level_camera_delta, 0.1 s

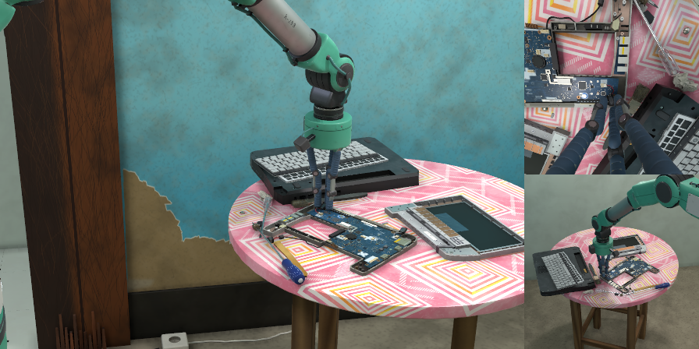R 146 796 1754, 0 100 0, -100 0 -2, 16. Camera 821, 0 39 92, 100 -1 0

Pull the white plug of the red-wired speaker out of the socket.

R500497501500500500495
